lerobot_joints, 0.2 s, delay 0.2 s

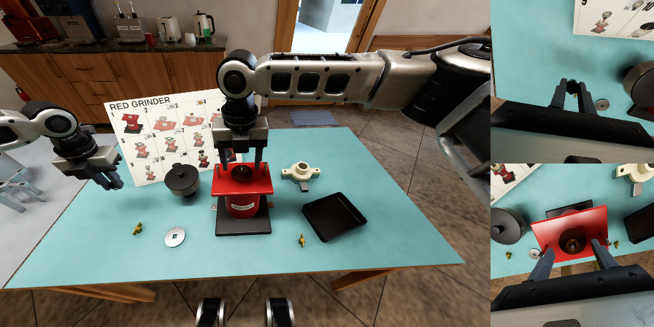R joints 97 13 -92 94 97 -89 78, 408 10 209, 0 0 -100, 5 -100 0, 70. L joints 98 74 -108 104 90 -79 39, 405 377 130, 0 0 -100, 16 -99 0, 21. Torso joints 372. Base. Head 0 46. Camera 121 0 507, 70 0 -72, 0 -100 0
{"right_j1.pos": 97.2, "right_j2.pos": 13.2, "right_j3.pos": -92.5, "right_j4.pos": 94.3, "right_j5.pos": 96.8, "right_j6.pos": -88.7, "right_j7.pos": 78.2, "right_grip.pos": 63, "left_j1.pos": 98.0, "left_j2.pos": 74.0, "left_j3.pos": -108.4, "left_j4.pos": 104.4, "left_j5.pos": 89.7, "left_j6.pos": -79.0, "left_j7.pos": 39.4, "left_grip.pos": 20, "t1.pos": 372.2, "forward.pos": 0.0, "left.pos": 0.0, "turn_left.pos": 0.0, "pan.pos": 0.0, "tilt.pos": 45.7}

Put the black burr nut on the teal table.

{"right_j1.pos": 97.2, "right_j2.pos": 13.5, "right_j3.pos": -92.4, "right_j4.pos": 94.5, "right_j5.pos": 96.8, "right_j6.pos": -88.7, "right_j7.pos": 78.2, "right_grip.pos": 63, "left_j1.pos": 89.9, "left_j2.pos": 69.2, "left_j3.pos": -116.4, "left_j4.pos": 99.1, "left_j5.pos": 85.7, "left_j6.pos": -63.7, "left_j7.pos": 34.0, "left_grip.pos": 0, "t1.pos": 371.5, "forward.pos": 0.0, "left.pos": 0.0, "turn_left.pos": 0.0, "pan.pos": -0.1, "tilt.pos": 45.7}
